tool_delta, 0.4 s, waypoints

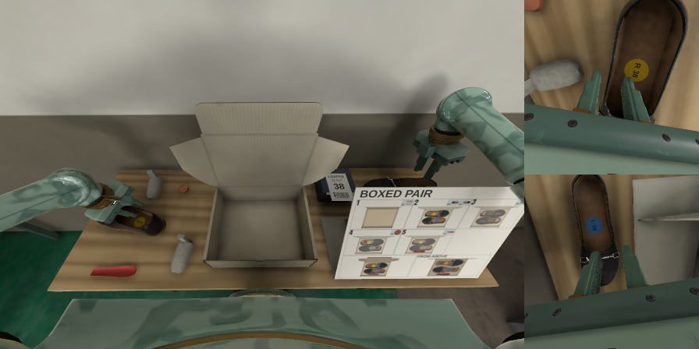R 512 438 338, 19 96 -18, 13 -21 -97, 27. L -425 540 257, 8 98 20, -36 22 -91, 28. Base. Head 0 53. Camera 1376, 0 80 60, 100 0 0

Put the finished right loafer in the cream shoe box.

R501500499 L499501514500499500500 B500500500
